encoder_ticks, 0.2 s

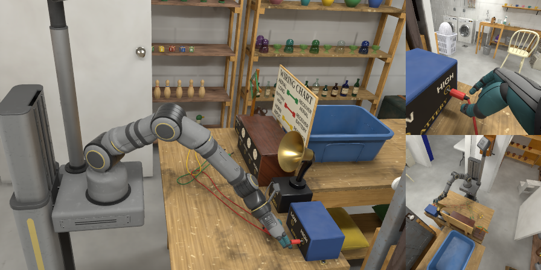R joints 29 48 13 89 80 -31 -13, 608 -259 48, 60 -1 -80, -2 -100 0, 14, tips 12 21 105, 13 58 105, 6 37 62. Torso joints 521. Base. Camera 167 -993 847, 18 86 -48, 98 -17 6
2381,2597,2194,3063,2956,1698,1899,14,12,21,105,13,58,105,6,37,62,521,0,0,2048

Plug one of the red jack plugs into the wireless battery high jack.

2380,2597,2194,3064,2956,1696,1900,11,12,24,105,13,56,105,6,37,62,521,0,0,2048
